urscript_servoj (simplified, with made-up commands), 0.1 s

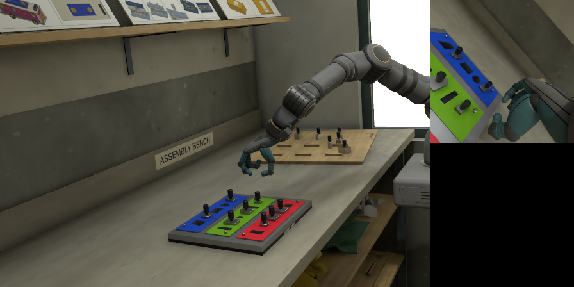R joints -29 51 49 69 -78 65 86, 442 453 76, 4 4 -100, 99 10 5, 13, tips 14 21 90, 15 58 91, 6 37 62. Torso joints 443. Base. Camera -132 1539 433, 52 -83 -21, -85 -51 -10
servoj([-0.5119, 0.8898, 0.8531, 1.2091, -1.3645, 1.1284, 1.4933])
rq_move(213)
set_thumb([0.014, 0.021, 0.090])
set_index([0.015, 0.058, 0.091])
set_middle([0.006, 0.037, 0.062])
set_torso([0.443])
set_base([0.000, 0.000, 0.0000])

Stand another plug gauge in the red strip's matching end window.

servoj([-0.2829, 0.7245, 0.8507, 1.4765, -1.3376, 1.0094, 1.5400])
rq_move(212)
set_base([0.000, 0.000, 0.0001])
